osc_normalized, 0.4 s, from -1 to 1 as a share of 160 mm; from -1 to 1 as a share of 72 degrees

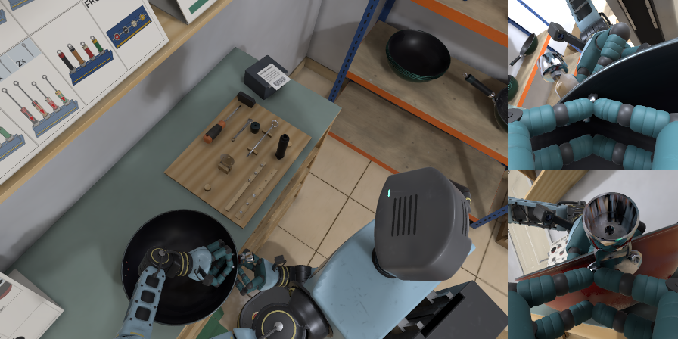R 263 196 62, 58 75 31, 81 -49 -31, 0, tips 19 -7 109, 19 8 109, -19 6 110, -19 -7 114. L 281 186 66, -38 -77 -52, -45 64 -62, 0, tips 19 7 109, 19 -7 109, -19 -5 108, -19 5 109. Base. Camera 105 348 1090, 32 -34 -88, -60 -80 9

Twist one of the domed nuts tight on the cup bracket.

[0.000, 0.000, 0.000, 0.000, 0.000, 0.000, 1.00, 0.000, 0.000, 0.000, 0.000, 0.000, 0.000, 0.000, 0.000, 0.000, 0.000, 0.000, 0.000, 0.009, -0.023, 0.030, -0.113, -0.178, -0.069, 1.00, 0.000, -0.006, -0.013, 0.000, 0.006, -0.013, 0.000, 0.014, -0.019, 0.000, -0.007, -0.013, 0.000, 0.000, 0.000]
